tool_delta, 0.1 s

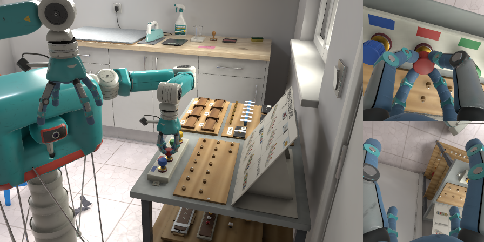R -244 293 678, 0 100 0, 67 0 75, 126, tips 0 -73 123, 72 0 123, 0 72 123, -72 0 123. L -37 581 1008, -2 100 0, -69 -1 72, 23, tips 0 18 123, 18 0 123, 0 -19 122, -19 0 123. Base. Camera 1450, 1 42 91, 100 -2 0

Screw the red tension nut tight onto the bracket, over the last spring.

R500500500500500500500 L500500499500500530485t500485492i479502489m500518491r520502490
